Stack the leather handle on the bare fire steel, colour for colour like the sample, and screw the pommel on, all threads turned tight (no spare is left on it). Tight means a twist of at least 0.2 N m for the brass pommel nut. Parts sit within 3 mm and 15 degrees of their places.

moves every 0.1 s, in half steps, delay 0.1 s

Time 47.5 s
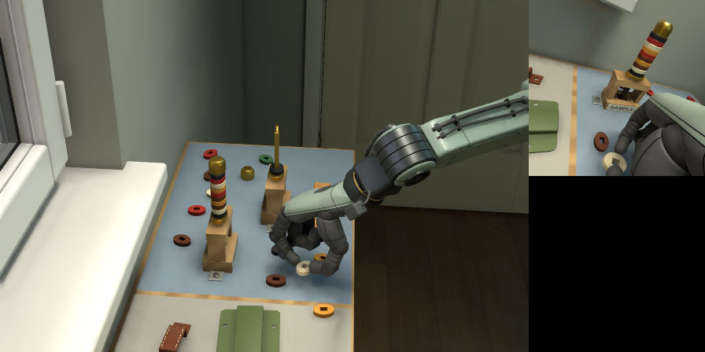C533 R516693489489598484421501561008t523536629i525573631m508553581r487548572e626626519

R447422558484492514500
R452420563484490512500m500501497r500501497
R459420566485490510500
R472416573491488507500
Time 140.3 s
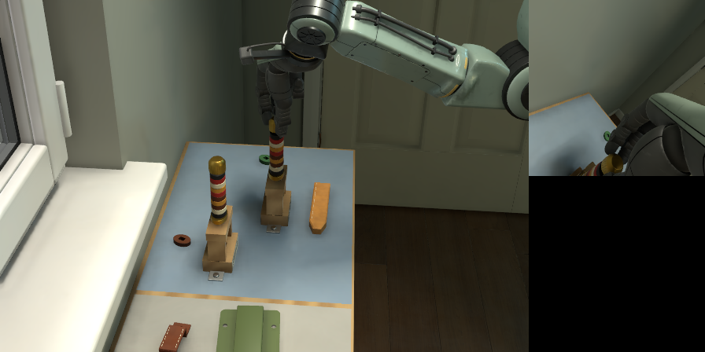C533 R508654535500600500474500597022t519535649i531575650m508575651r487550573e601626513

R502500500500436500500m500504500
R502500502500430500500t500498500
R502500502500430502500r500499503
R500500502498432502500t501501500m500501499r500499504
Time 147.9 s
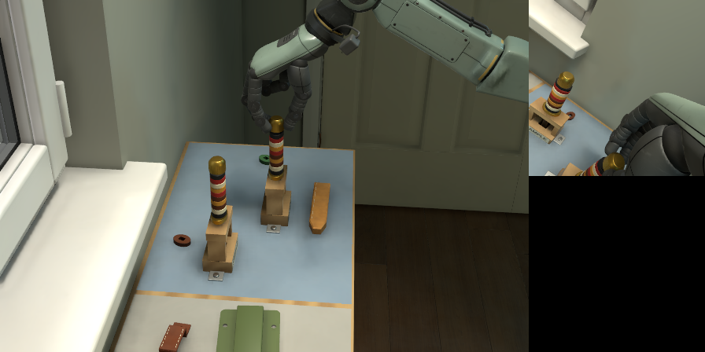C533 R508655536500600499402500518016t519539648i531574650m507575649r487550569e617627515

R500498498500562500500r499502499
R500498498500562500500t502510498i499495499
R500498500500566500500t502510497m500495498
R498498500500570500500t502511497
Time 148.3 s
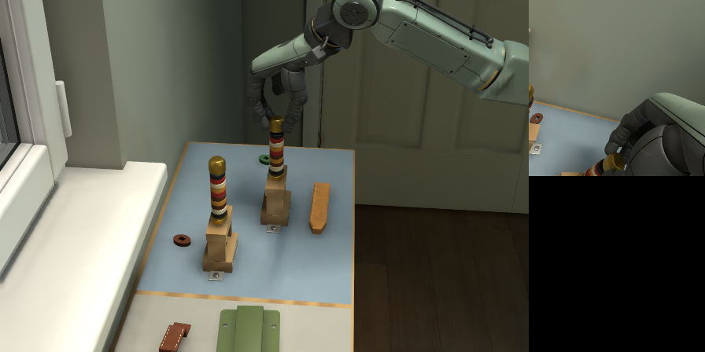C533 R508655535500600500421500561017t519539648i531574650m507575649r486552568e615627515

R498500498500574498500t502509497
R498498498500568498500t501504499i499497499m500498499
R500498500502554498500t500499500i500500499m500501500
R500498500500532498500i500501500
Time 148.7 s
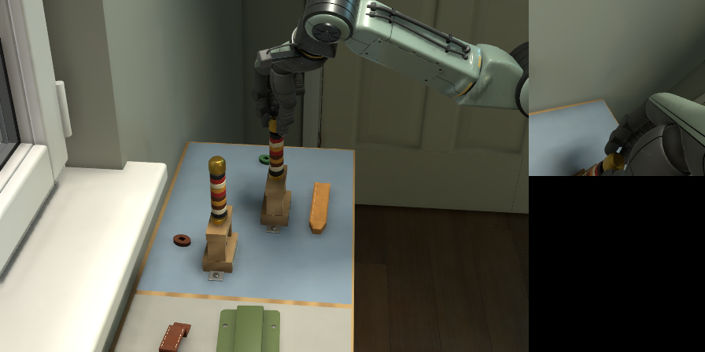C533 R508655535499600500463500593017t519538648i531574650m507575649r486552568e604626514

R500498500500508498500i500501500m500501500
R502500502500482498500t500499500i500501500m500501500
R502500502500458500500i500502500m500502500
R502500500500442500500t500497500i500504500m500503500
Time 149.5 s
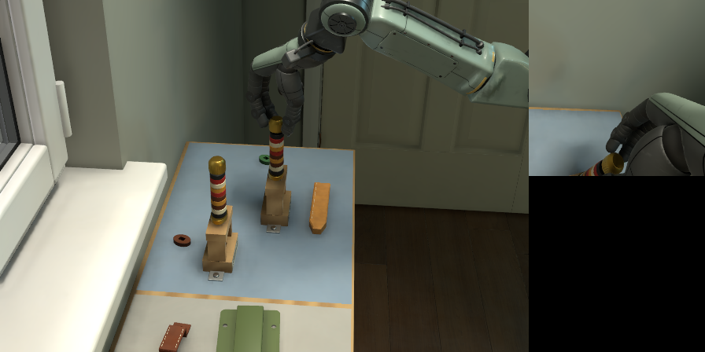C533 R508655535501600500429500571026t519534648i531579650m508579649r486552568e613627515

R502500500500436500500r501497508
R500500502500438500500r500499506
R500500502498438502500r500500504
R500500502498438502500
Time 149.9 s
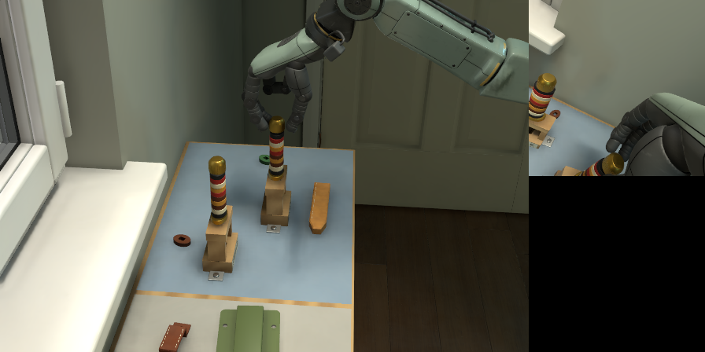C533 R508655535501600501404501529027t519533648i531579650m508579649r487548577e617627515

R500500502500438500500
R500500502500434500500
R500500500498432500500
R498500500498428498500
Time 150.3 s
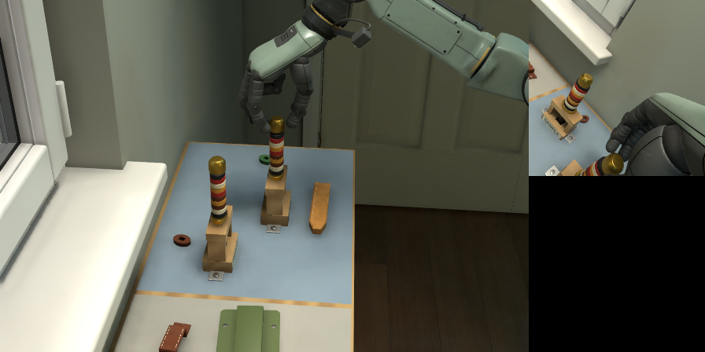C533 R508655536500600501402500480027t519533648i531579650m508579649r487549579e612627517

R498500502500422498500
R498500502500420500500t500501500i500499500m500499500
R500500502500432500500t500504500i500495500m500496500
R500500500500450498500
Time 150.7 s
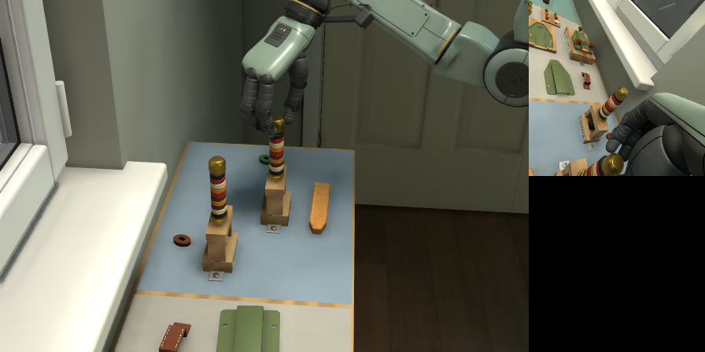C533 R508655536499600500429500430027t519533648i531579650m508579649r487549579e599625524

R500500500500474498500t500504500i500496500m500496500
R500500500500492498500t501505499i499498499m500499499
Rt502516495i498494497m499494497r500500497
Rt503524491i498489496m499490495
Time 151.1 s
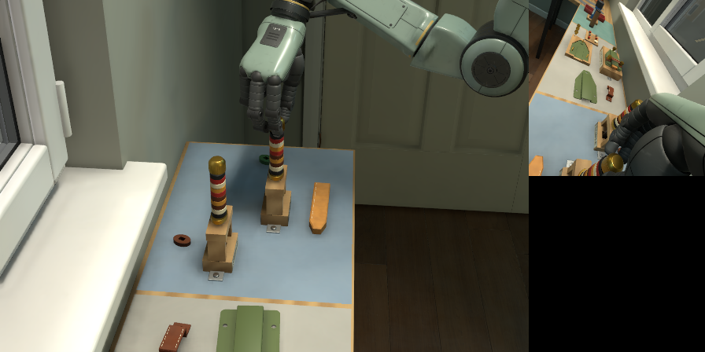C533 R508655536500600500448500415020t519536649i531575650m508575650r487549579e592623528

Rt502521493m499490496r500500496
R500498500t502522493i498488497m500489496r500500497
R500498500500512500500t502522492i498487496r500500497
R500498500500534500500r500500497
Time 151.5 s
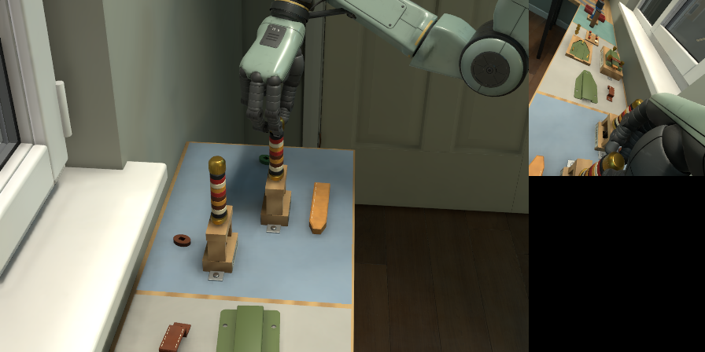C533 R508655536500600500448500415016t520539648i531575649m508574649r487549575e592623528

R502498500500556500500t502520493i498489496m499490496r500501497
R502498498500572500500t502518494i498490497m499491496r500501497
R502498498502578500500t502517495m499491497r500501497
R502498498502574502500i498491498m500492497r500501497
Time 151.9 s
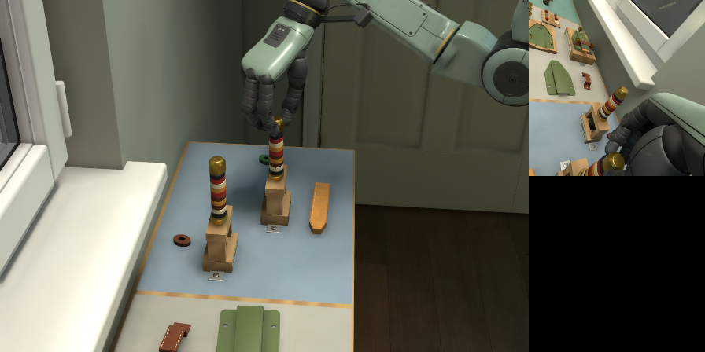C533 R508655536501600499419500441016t519539648i531574649m508574649r487550571e602625522

R500498498500570502500t502516495
R500498500500568502500t502515496i499492498m500493498r500501498
R500500500502564500500t501513496i499493498m500494498
R500500498502562500500t501512497r500501499
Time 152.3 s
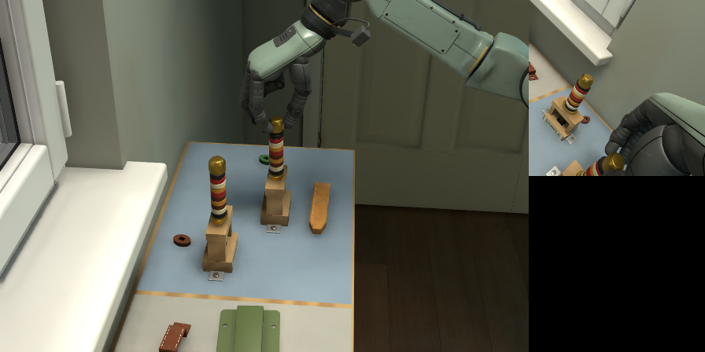C533 R508655536500600499400500492017t519539648i531574650m508574649r487551568e613627516

R500500498502562500500t501511497i498494498m500495498
R500500498502562500500t502510497i499495498
R500500498500562500500t502509497m500496498
R500500498500562500500
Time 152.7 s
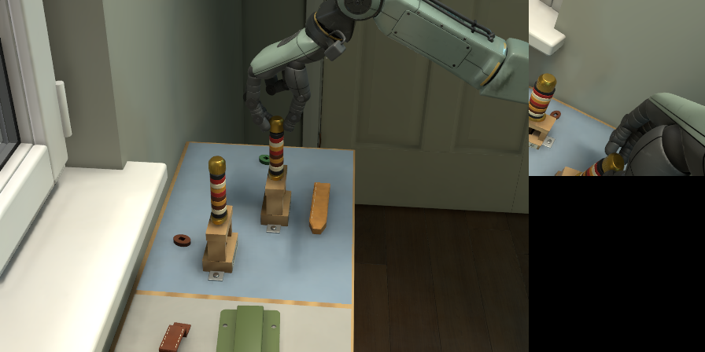C533 R508655535500600500408500539017t518538648i531574650m508574650r487552567e617627515

R500500500500564500500t502511497m500495498
R500498500500568500500t502514496i498494498m500494497
R498500498500572498500t503517495i498492498m500492497
R498498498500568498500t501509498i499496499m500496499
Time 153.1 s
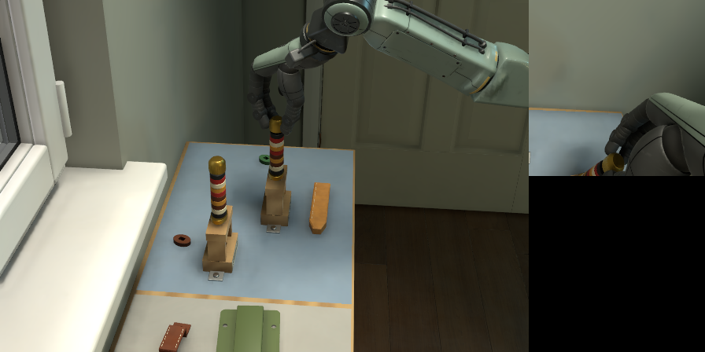C533 R508655535500600500438500578017t518538648i531574649m508574649r487552567e611627515

R498498500502558498500t500501500i500499500m500499500
R500498500502538498500t500499500i501500500m500501500
R500498500500512500500t500499500i500501500
R500500500498486500500t501499500i500502500m500501500
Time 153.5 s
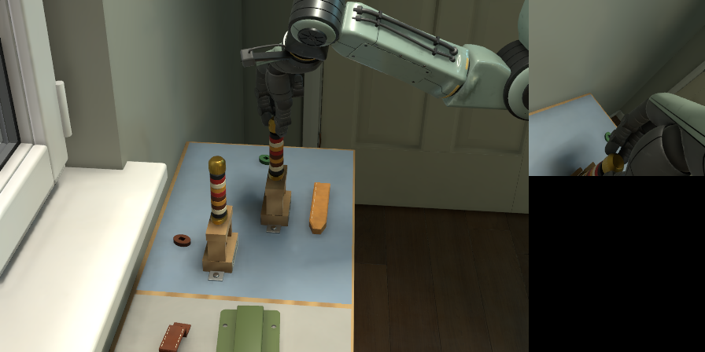C533 R508655535500600500476500597019t518537648i531575650m508575650r487552567e600625513

R502500500500464498500m500501500
R502500500500446500500t501498500i500502500m500502500
R500500500500434500500
R502500502500428500500t500499500
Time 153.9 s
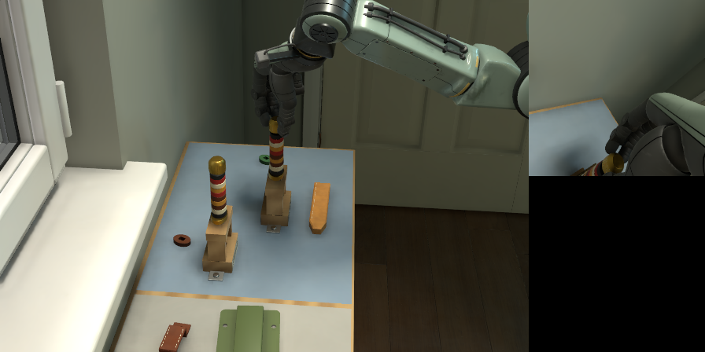C533 R508655535500600500453500588022t519535648i531577650m508577650r487552567e606626514

R502500502498430502500
R502500502498434502500m500501500r500498504
R500500502500436502500t500499500i500501500r500498506
R500500500500438502500r500499507
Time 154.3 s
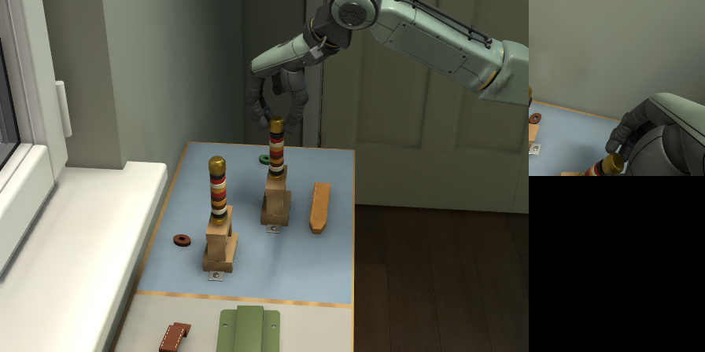C533 R508655535501600500415501553025t519534648i531578650m508578650r487551568e616627515

R500500500498440500500t501499500r500499507
R500500502498438500500r500499506
R500500502500438500500
R500500502500436500500m500501500r500499502
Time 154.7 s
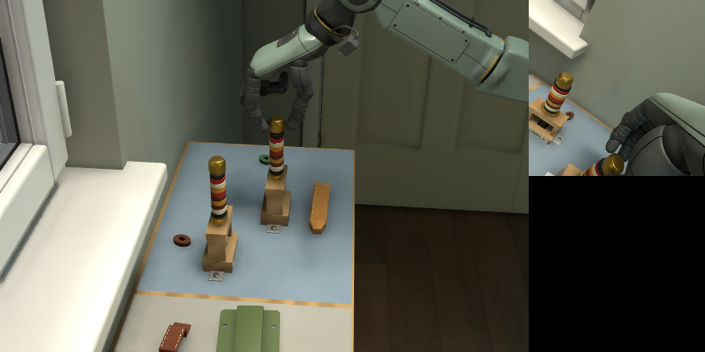C533 R508655535500600500400500508026t519533648i531579650m508579650r487549577e616627515

R500500502500432500500r500500501
R500500502500428500500r500500501
R500500502500422498500
R498500502500420498500m500499500
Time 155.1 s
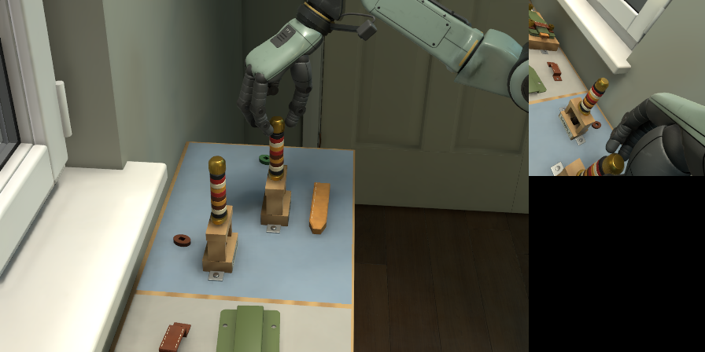C533 R508655536499600501410500457027t520533648i531579650m509580650r487549579e607626519

R498500502498430498500t500503500i499496500m500495500
R500500500498446498500t500504500
R500500500500472498500i500496500m500495500
R500500500500498498500t500501500i500501500m499500500
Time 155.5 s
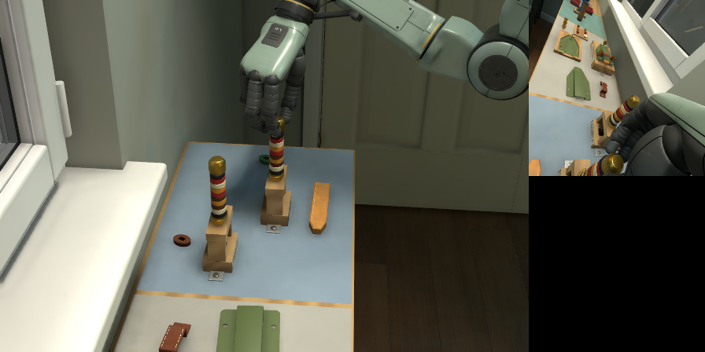C533 R508655536499600500443499418022t520535648i531576650m509576650r487549580e594623527

R502500500500524498500t500508498i499496499m499496498r500500499
R502500500500546500500t502519494i498491497m499491496r500500496
R502500498500562500500t503525492i498487496m500488495
R502500498502574500500t503522492i499489496r500500496
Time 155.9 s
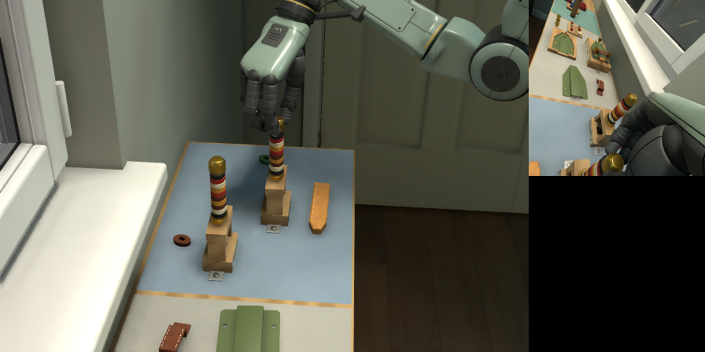C533 R508655536500600500432500427018t519538648i530575650m508574649r487549578e597624525

R500498498502578500500t503522493i499489497r500500497
R500498498500574502500t502520494r500500497
R500500498500570502500t502519494i498490497m499490496r500501497
R502500498502568502500t502517495i498492498m499491497r500501497
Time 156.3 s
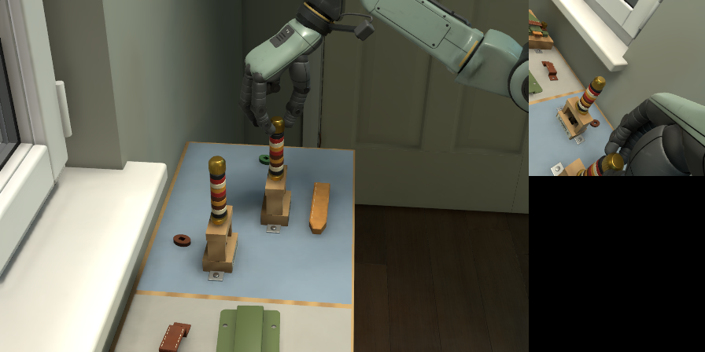C533 R508655536501600499403501475016t519538648i531574650m508574649r487549574e610627518

R500500498502564500500t502515496i499493498m499492498r500501497
R500500498500562500500t502513496i499494498m500493497r500501497
R500500500500562500500t502512497m500494498r500501497
R500500498502562500500t502510497i499495498r500501498
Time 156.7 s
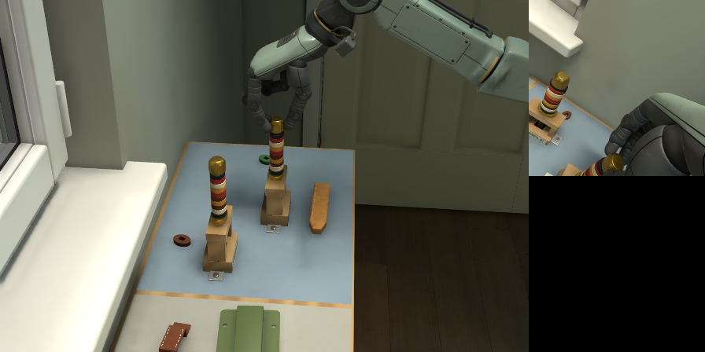C533 R508655536500600499403501524017t519538648i531574650m508574650r487550570e617627515

R500500498502562500500m500495498r500501499
R500500498502562500500t502509497i499496499
R498500498500568500500t502511497i499495499
R498500498500572500500t502513497m500494498
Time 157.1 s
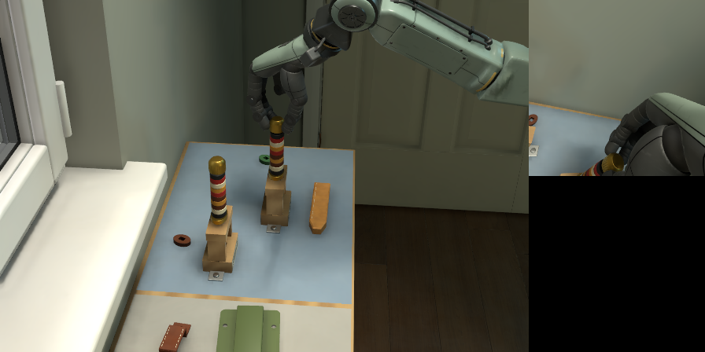C533 R508655535500600500425500566017t519537648i531574649m508574650r487551568e614627515

R498500498500572498500t501509498i499496499m500495499
R498500498500562498500t500503499i500499499m500499499
R500500500500546498500t500499500i500501500m500500499
R500500500500524498500m500501500
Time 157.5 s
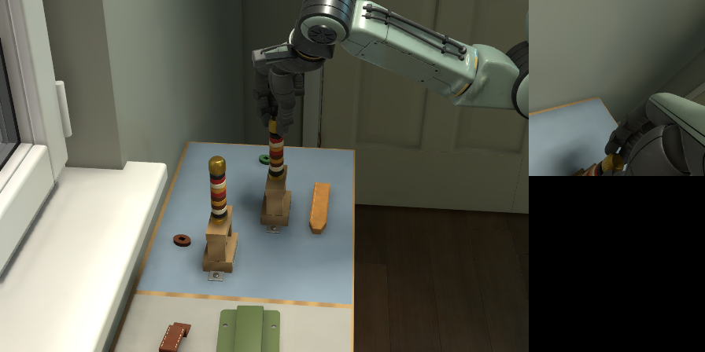C533 R508655535499600500468500595018t519537648i531574650m508574650r487551568e603626514

Rt501499500i500501500
Ri500501500m500501500
Rt500498500i500503500m500502500
R500500500500494500500i500502500
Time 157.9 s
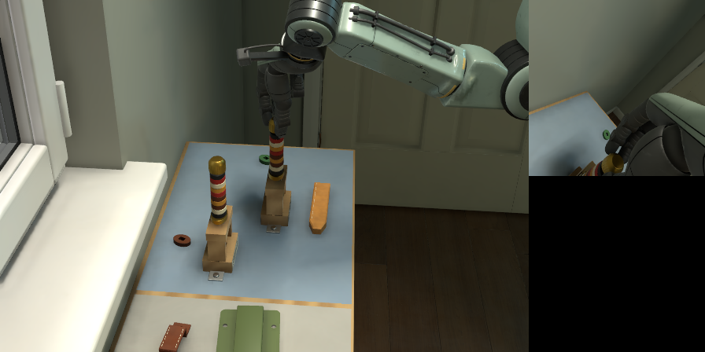C533 R508655535500600500478500598022t519535648i531576650m508576650r487551568e600625513

R500500500500474500500
R502500500500452500500i500501500m500502500r500498505
R502500500500436500500t500499500r500499506
R502500502498430500500i500501500r500499506
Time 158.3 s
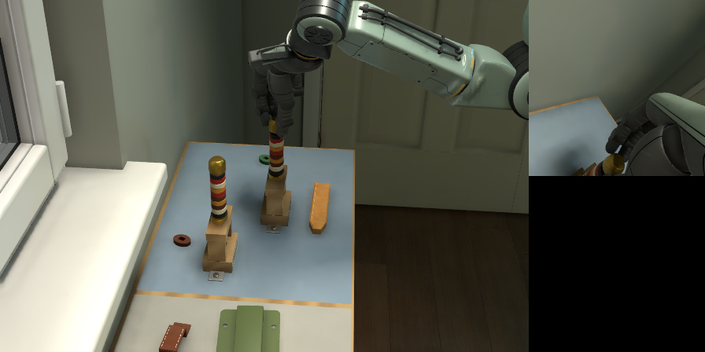C533 R508655535501600500460500592025t519534648i531578650m508578650r487551569e605626514

R502500502498428502500r500499506
R500498500500432502500r500499506
R500498500500436502500r500499504
R500500502500438502500r500499502
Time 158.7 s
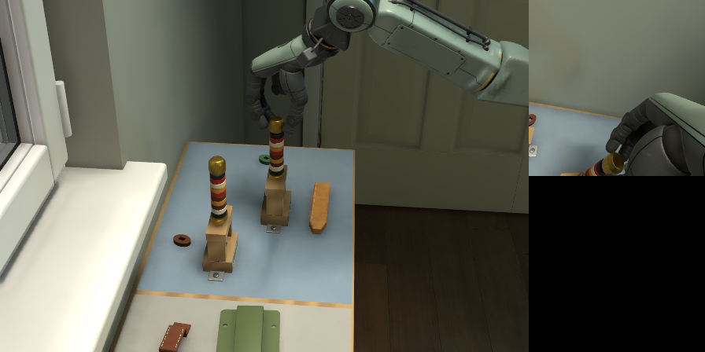C533 R508655535501600500419501558027t519533648i531579650m508579650r487549577e615627515

R500500502498438502500
R500500502498438500500r500500501
R500500502500438500500
R500500500500436500500
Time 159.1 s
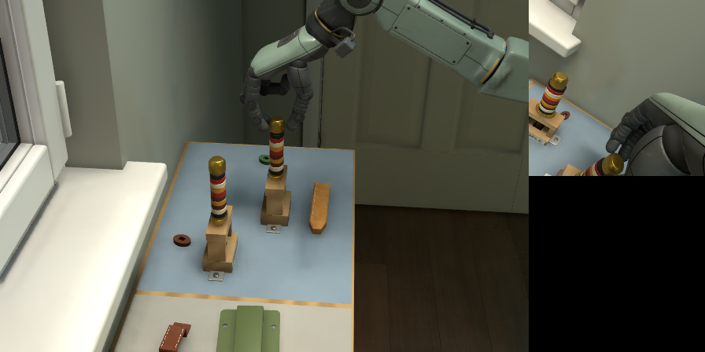C533 R508655536500600500401500514027t519533648i531579650m508579650r487548579e616627515

R500500500500434500500
R500500502500432500500
R498500502498428500500
R498500502498422498500
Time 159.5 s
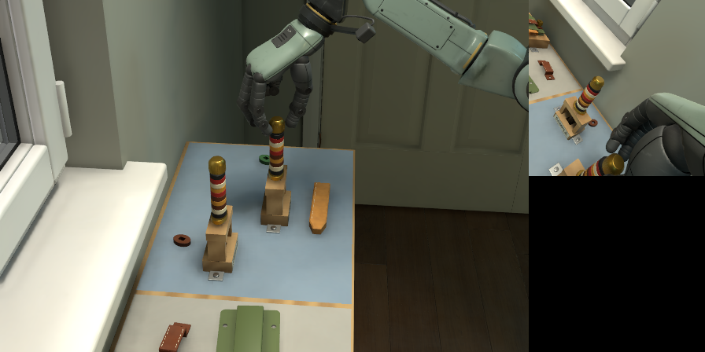C533 R508655536500600501407500464027t519533648i531579650m508579650r487549580e609626519

R498500502500422498500t500501500i500498500m500497500
R498500502500436498500t500504500i500495500m500495500
R500500500500456498500m500495500
R502498500500482498500t500504500
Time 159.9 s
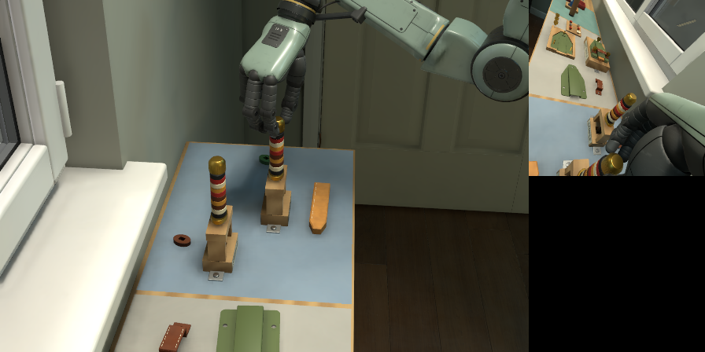C533 R508655536500600500439500421023t519534648i531577650m508577650r487549580e595624526

R502500500500508500500t501505499i499497499m500497499r500500499
R502500500500534500500t502515496i498493498m499493497r500500497
R502500500500554500500t503521493i498489496m499489495r500500496
R502500498500568500500t503518494i499491497m499491496
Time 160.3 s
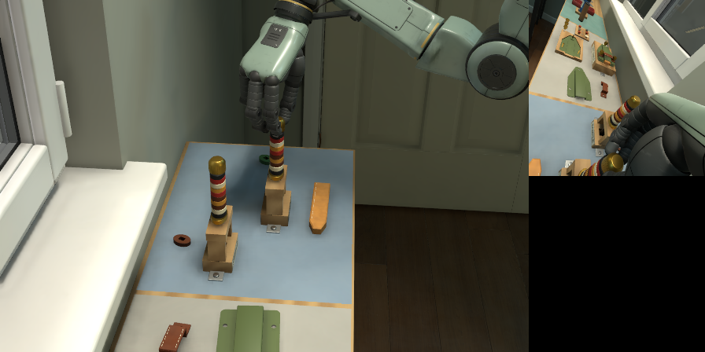C533 R508655536500600500437500423018t519537648i531575650m508574650r487549579e596624526

R502498498500576500500t502517495i499490497m500491497r500500497
R500498498500576500500t502515495m500492497r500500497
R500498498502572500500t502515496r500500497
R500498498502568502500t502513497i498492498m500494498r500501497
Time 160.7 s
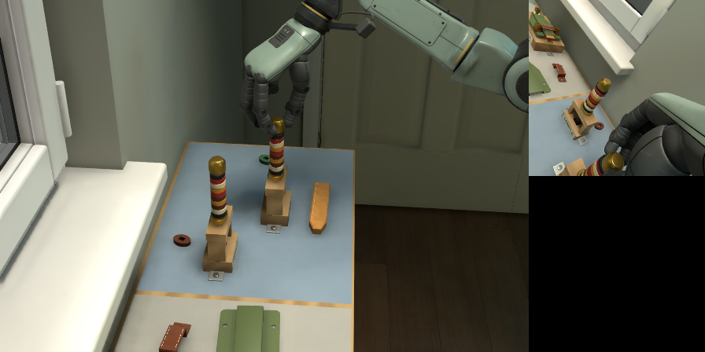C533 R508655536501600499406500466015t519539648i532574650m508573649r487549574e608626519

R500498498502566502500t502512497i498493498r500501497
R500498498500562502500t502511497i498494498m500495498r500501497
R500498498500562500500t502509497i499495498m500496498r500501497
R500498498502562500500t502507498i499496499m500497499r500501497
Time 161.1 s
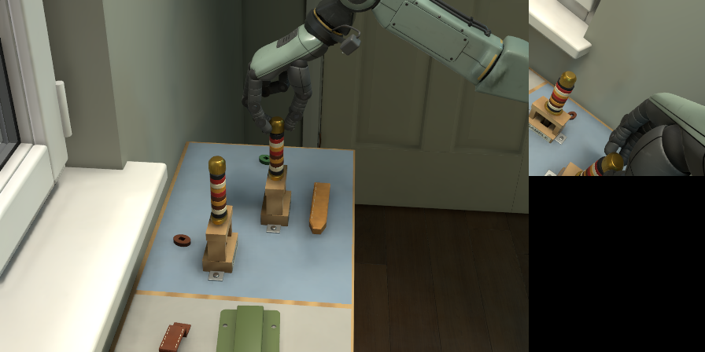C533 R508655536500600499401500516016t518538648i531574650m508573650r487550571e616627515

R500500498502562500500t502506498r500501498
R500498498500562500500t502508498i499495499r500501499
R500498500500564500500
R498500500502570500500t502509498m500496498
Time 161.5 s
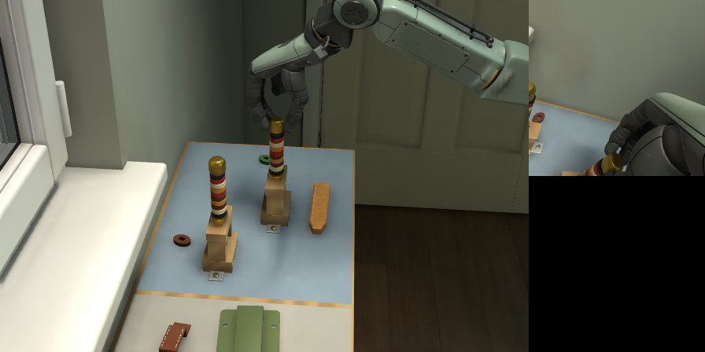C533 R508655535500600499419500559017t518537648i531574650m508573650r487551568e615627515

R498500498502574498500
R498498498500568498500t501505499i499497499m500498499
R498498498500558498500t500501500i500499500m500500501
R500498498500538498500t500499500i500501500m500501500
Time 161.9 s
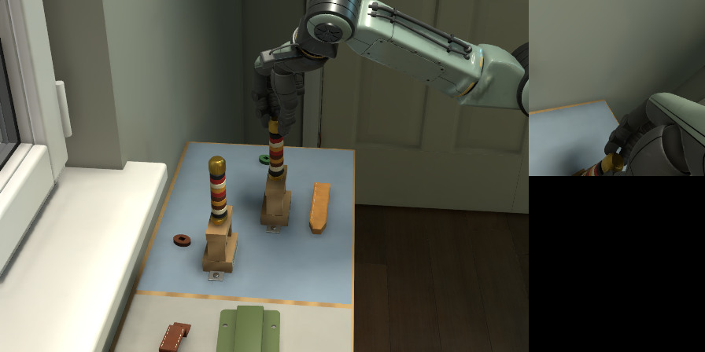C533 R508655535500600500461500592017t518537648i531574650m508573650r487551568e605626514

R500498500500512498500i500501500m500501500
R500500500500486500500t501499500i500501500m500501500
R500500500500462500500t501499500i500501500m500502500
R502500500500446500500t501497500i500504500m500504500
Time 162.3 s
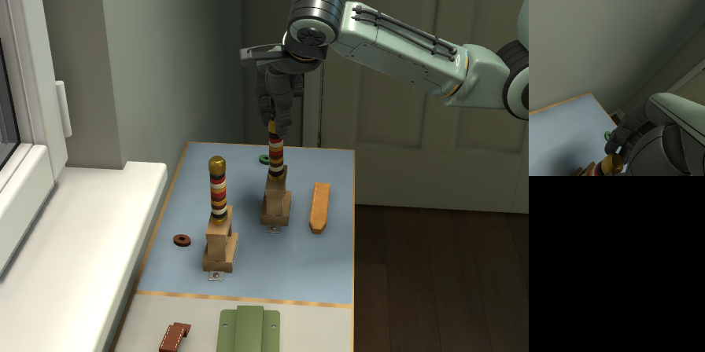C533 R507655535500600500472500596020t518536648i531576650m508575650r487551568e601626514

R502500500500436500500t500497500m500504500
R502500502500430500500t500498500i500502500
R502500502500430500500t501500500i500501500m500502500r500498505
R502500502500434502500m500501500r500499506
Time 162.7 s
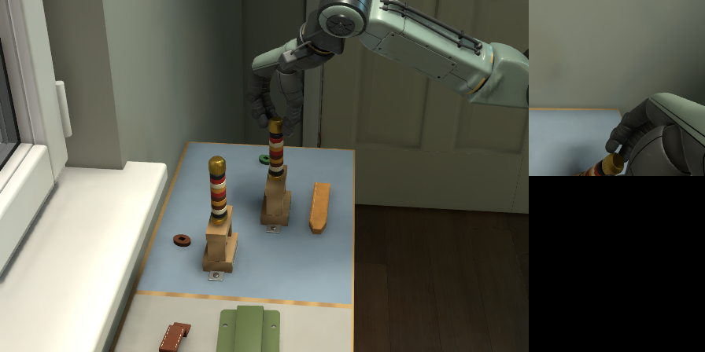C533 R508655535501600500432501573027t518533648i531579650m508579650r487551568e612627515

R500500500498438502500i499500500r500499506
R500500500498438500500r500499506
R500500502500440500500r500499506
R500500502500440502500
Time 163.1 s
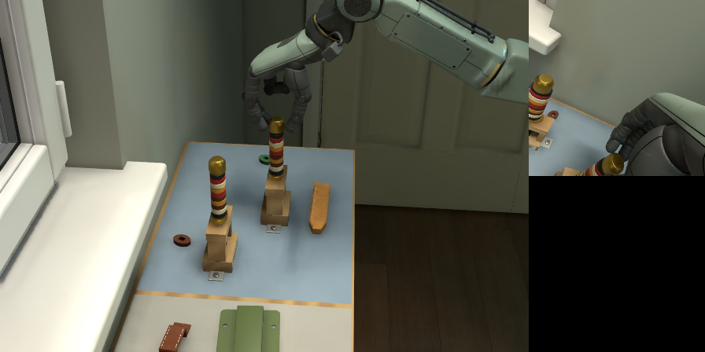C533 R508655535501600500405501532027t519533648i531579650m508580650r487549575e617627515

R500500502498438500500
R500500502498436500500
R498500502500432500500
R500502502500430500500
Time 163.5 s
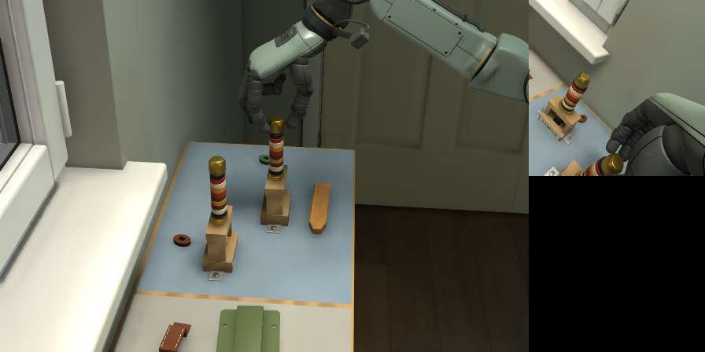C533 R508655536500600500401500484027t519533648i530579650m508580650r487549579e612627517

R500500502500424498500
R500500502500418498500i500499500m500499500
R498500502500428498500t500503501i500495500m500495500
R498500500500444498500t500504501i500495500
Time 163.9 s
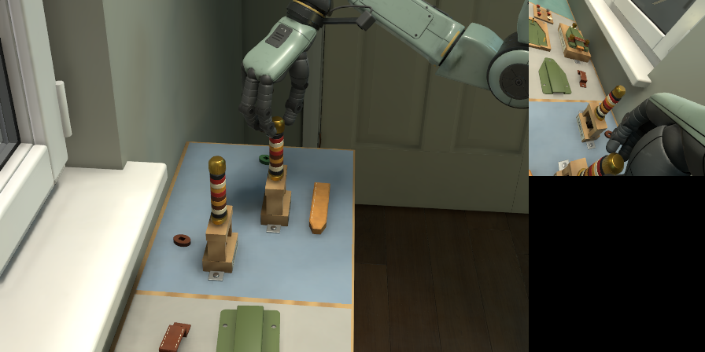C533 R508655536500600500426500433027t519533648i530579650m508580650r487549579e600625524

R500498500498466498500t500505500m500495500
Rt500503499i500498499m500499499
R500500500500498500500t501507497i499496498m500497498r500500497
R500500500t501507497
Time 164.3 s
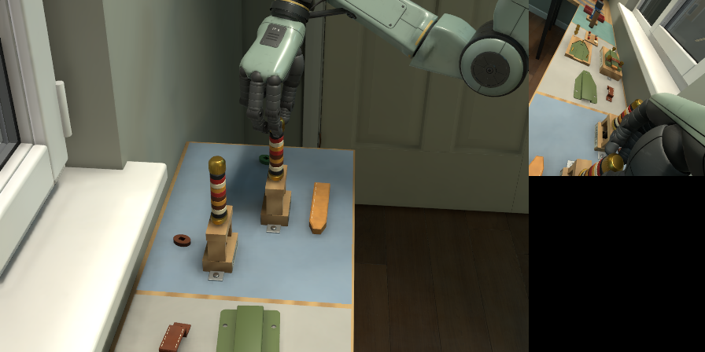C533 R508655536500600499447500415020t520536649i531575650m508575650r487549579e592623528

Rt501509497i499496498r500500496
R500498500500504500500t501514496i499493498m500494497r500500497
R500498500500524500500t501519494i499490497m500491496r500500497
R502498500500548500500t502521493i499489497m500490496r500500497
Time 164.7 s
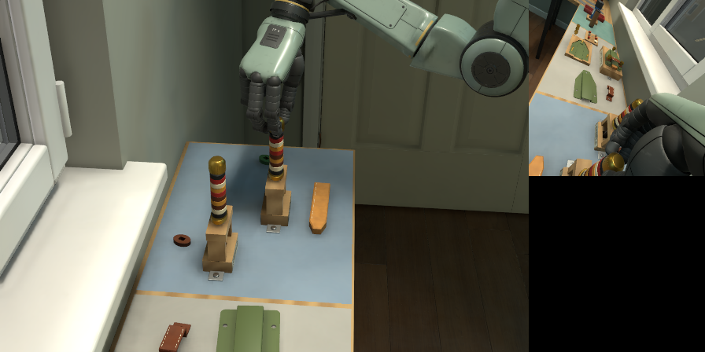C533 R508655536500600500447500415018t520538648i530575649m508574649r487549575e593623527

R502498498500566500500t502521493r500501497
R502498498502578500500t502522493i498489497m499489496r500501497
R502498498502578500500t502521493m499490496r500501497
R502498498500572502500t502519494i498490497r500501497
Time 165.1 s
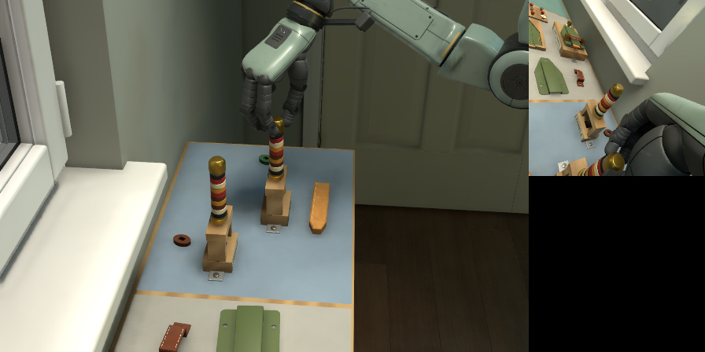C533 R508655536501600500414501449016t519539648i531574649m508574649r487550571e604626521

R500498498500568502500t502517495i498491497m500492497r500501497
R500498500502566500500t502515495i499492497m500493497r500501498
R500498500502564500500t502514496i499493498
R500498498502562502500t502513496m500494498
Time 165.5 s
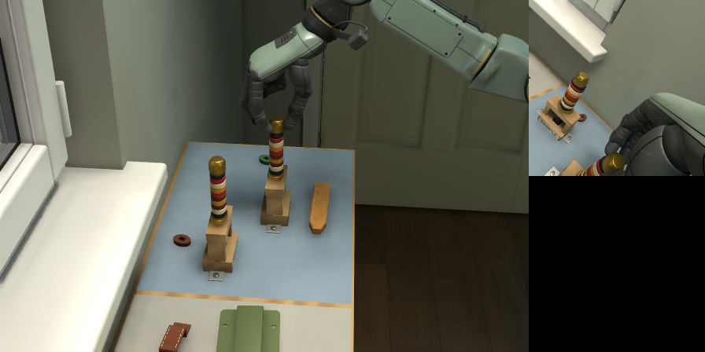C533 R508655536501600500400501499016t519539648i531573649m508574649r487551568e614627516

R500498498500562500500
R500498498500562500500
R500498498502562500500t501512497
R500498498502562500500t501511497i498494498
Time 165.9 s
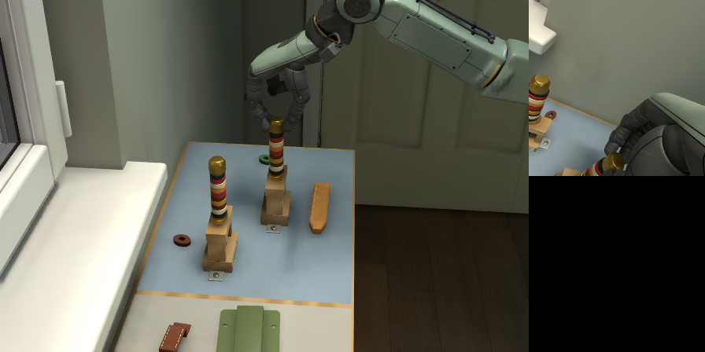C533 R508655536500600500411500546016t519538648i531574650m508574649r487551567e617627515

R500498498500566500500m499494498
R498498498500572500500t502511497
R498498498500572498500t501508498i499496499m500496499
R498498500500562498500t500503499i500498499m501499499
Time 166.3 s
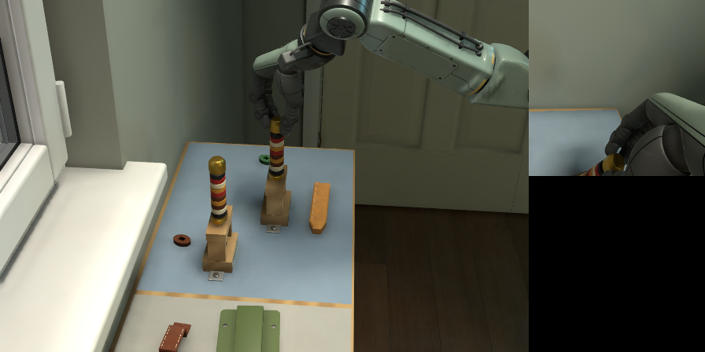C533 R508655535499600500445500583017t519538648i530574650m508574649r487551567e610627515

R500498500500548498500t500499500i501500500m501500500
Ri500501500m500501500
R500498500500496498500t501500500m500501500
R502500500500472500500t501500500i500501500m500501500
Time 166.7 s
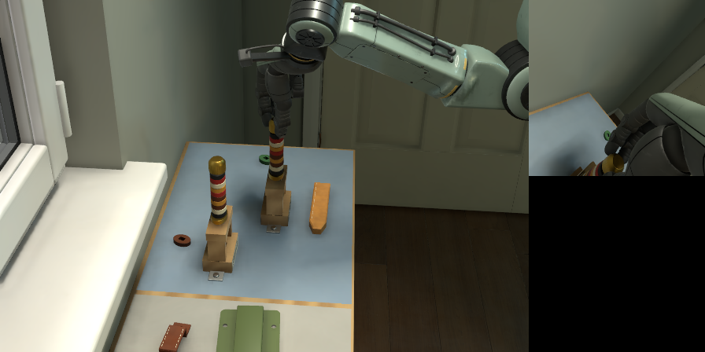C533 R508655535500600500477500597020t519536648i531575650m509575650r487551567e600625513

R502500500500452500500t500498500i500503500m500503500
R502500500500438500500t500497500
R502500502498430500500t500498500
R502500502498428500500i500501500r500499504
